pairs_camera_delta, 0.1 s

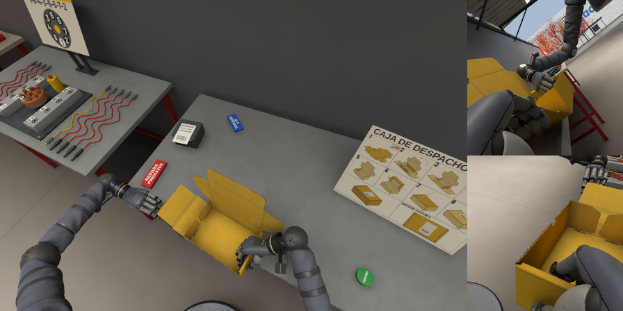R 41 380 792, -22 84 50, -91 -36 20, 3, tips 16 38 123, 21 58 125, 4 56 124, -13 54 120, -27 54 109. L -313 233 908, 62 64 45, -64 9 76, 54, tips 15 -12 124, 21 -81 125, 4 -82 125, -13 -82 121, -27 -84 109. Base. Camera 1702, -8 -55 -83

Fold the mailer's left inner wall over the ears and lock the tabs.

R: position x=+1 y=+5 z=+3 rotation rx=-2.2 ry=-0.6 rz=+1.2 grip=-3 thumb thumb_x=+5 thumb_y=+31 thumb_z=-16 index index_x=-1 index_y=-18 index_z=-8 middle middle_x=+0 middle_y=-8 middle_z=-4 ring ring_x=+0 ring_y=-2 ring_z=-1 little little_x=+0 little_y=+0 little_z=+0 | L: position x=+12 y=-8 z=-17 rotation rx=+0.5 ry=-0.3 rz=+1.4 grip=+6 thumb thumb_x=+1 thumb_y=+2 thumb_z=+0 index index_x=+0 index_y=-3 index_z=+0 middle middle_x=+0 middle_y=-4 middle_z=+0 ring ring_x=+1 ring_y=-2 ring_z=+0 little little_x=+0 little_y=-2 little_z=+0 | base forward=+0 left=+0 turn_left=+0.0
